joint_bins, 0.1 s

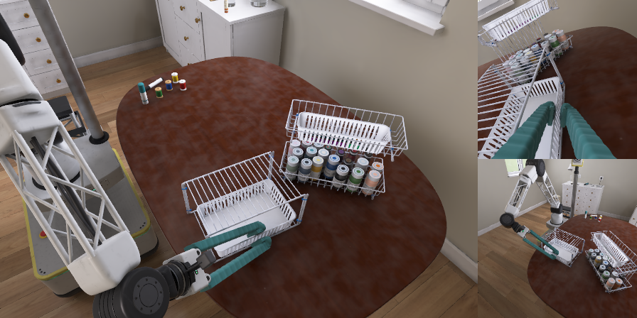R joints -9 38 90 58 73 -92, 862 464 50, -23 78 -58, 89 -8 -45, 12. Torso joints 174. Camera 1194 199 802, -59 36 -72, 53 85 0

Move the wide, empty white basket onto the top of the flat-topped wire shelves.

128 128 128 128 126 128 0 128
